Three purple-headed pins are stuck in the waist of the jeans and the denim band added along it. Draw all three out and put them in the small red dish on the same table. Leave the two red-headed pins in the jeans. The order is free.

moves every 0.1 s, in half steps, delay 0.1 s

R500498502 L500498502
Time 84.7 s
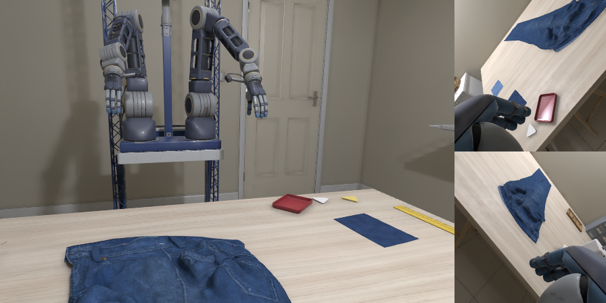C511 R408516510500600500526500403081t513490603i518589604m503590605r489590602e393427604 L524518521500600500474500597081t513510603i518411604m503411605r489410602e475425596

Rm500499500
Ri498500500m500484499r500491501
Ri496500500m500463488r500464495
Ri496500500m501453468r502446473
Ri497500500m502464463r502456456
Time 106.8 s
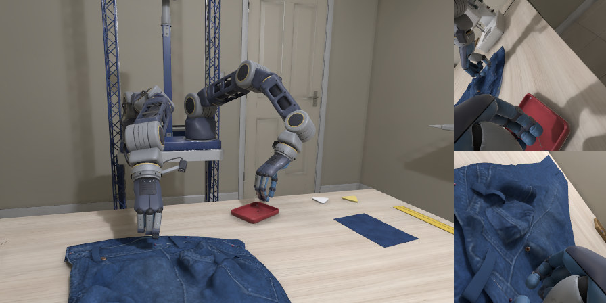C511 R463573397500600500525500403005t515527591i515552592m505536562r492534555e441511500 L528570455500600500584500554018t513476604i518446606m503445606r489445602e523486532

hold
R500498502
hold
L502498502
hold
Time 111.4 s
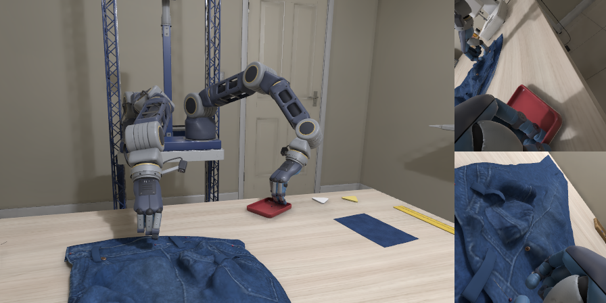C511 R463573396500600500525500403005t515527591i515552592m505536562r492534555e441511500 L540577464500600500578500562000t513468605i519456606m503457604r490460602e530487538

L534498534500488500500e510486519
L527498526500490500500e507488516
L522498519500492500500
L514498513500494500500
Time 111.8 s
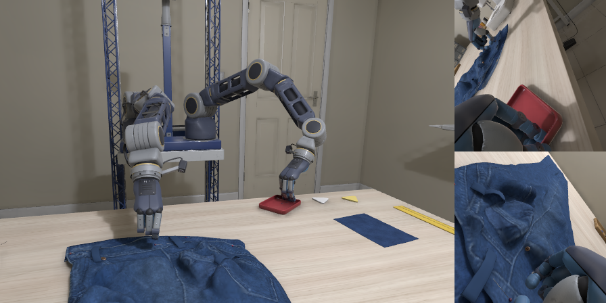C511 R463573396500600500525500403005t515527591i515552592m505536562r492534555e441511500 L547577471500600500572500569000t513468605i519456606m503457604r490460602e533484543

hold
hold
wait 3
L496498499
hold
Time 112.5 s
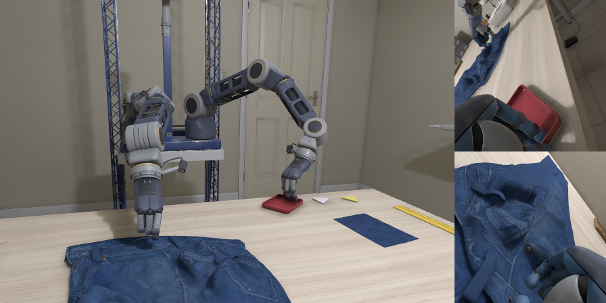C511 R463573396500600500525500403005t515527591i515552592m505536562r492534555e441511500 L548577472500600500571500570000t513468605i519457606m503457604r490460602e534483544

L498498502t501487495i498508497m500500501
hold
hold
Lt500491497i500506498m500501499r500502499
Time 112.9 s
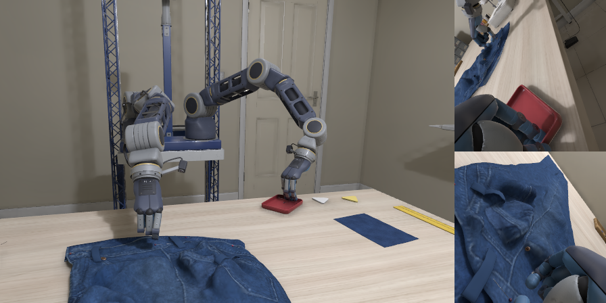C511 R463573396500600500525500403005t515527591i515552592m505536562r492534555e441511500 L548577472500600500571500570000t513468605i517456606m503457605r490460602e534483544

Lt500498499i500502499m500500499r500501500
Lt500502500i501499500m500499500r500499500
Lt500503500i500497500m500496500r500496500
Lt500504500i500495500m500495500r500495500
hold
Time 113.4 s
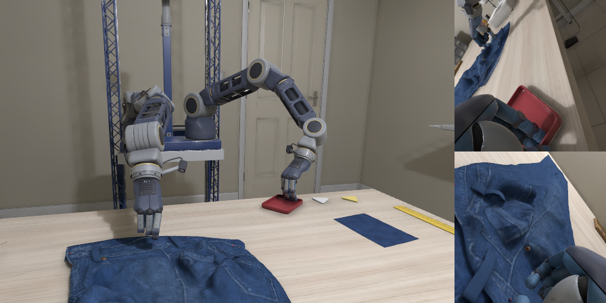C511 R463573396500600500525500403005t515527591i515552592m505536562r492534555e441511500 L548577472500600500571500570003t513470605i518454606m503454604r490457602e534483544

Lt500501500
Li500497500
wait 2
L498492500
L498466500
